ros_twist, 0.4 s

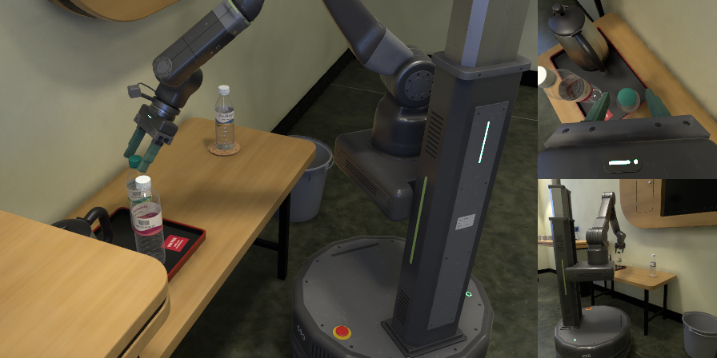R 197 632 704, -13 58 -81, 97 23 1, 64. Camera -1026 803 1408, 78 -32 -53, -37 -93 2

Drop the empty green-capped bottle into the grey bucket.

twist: {linear: {x: -0.001, y: -0.001, z: -0.001}, angular: {x: 0.02, y: 0.00, z: 0.00}}
gripper: {position: 0.021}
